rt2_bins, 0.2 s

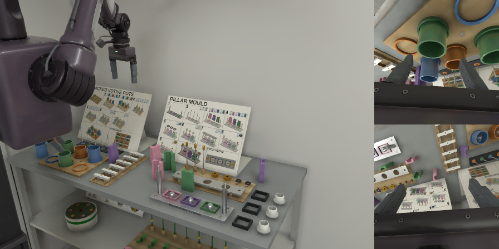R 471 85 421, 0 0 -100, 0 100 0, 110. L 309 376 99, 45 -27 -85, 52 85 0, 79. Base. Camera -325 -970 729, 69 63 -37, 67 -75 -3

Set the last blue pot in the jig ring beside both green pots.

0 128 128 128 128 128 128 0 125 161 130 132 136 151 71 128 128 128
